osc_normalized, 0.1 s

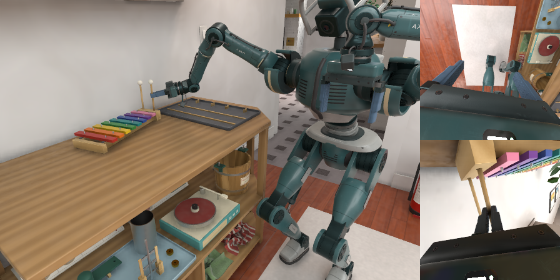R 386 -744 132, 83 -53 -18, 53 84 0, 7. L 364 202 250, 0 0 -100, 0 -100 0, 110. Base. Camera 1038 483 476, -58 -71 -41, -76 65 -4

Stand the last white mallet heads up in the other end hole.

[-0.003, 0.004, -0.017, 0.000, 0.000, 0.000, 1.00, 0.000, 0.000, 0.000, 0.000, 0.000, 0.000, -1.00, 0.000, 0.000, 0.000]
